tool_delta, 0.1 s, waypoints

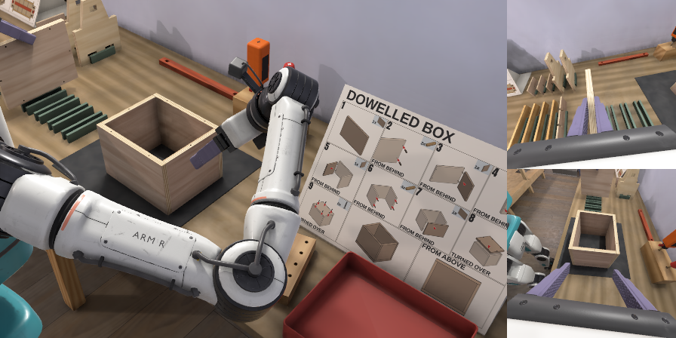R -56 629 800, -47 76 44, 69 0 73, 104. L -551 615 1216, 48 67 57, 74 4 -67, 15. Base. Camera 812, 1 65 76, 100 -1 0

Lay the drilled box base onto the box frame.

R500499499499501499500 L518514488500516519485 B500500500
